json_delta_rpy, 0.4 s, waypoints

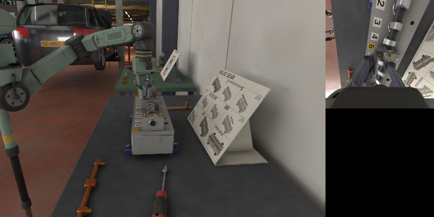R 724 71 182, 1 0 -100, 97 24 1, 16. Base. Camera 729 -797 418, 8 94 -33, 100 -8 2

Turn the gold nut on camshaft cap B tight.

{"arm": {"position": {"x": -0.3, "y": 0.9, "z": -0.4}, "rotation": {"roll": -0.2, "pitch": 0.3, "yaw": 53.3}}, "base": {"forward": 0.0, "left": -0.1, "turn_left": 0.0}}
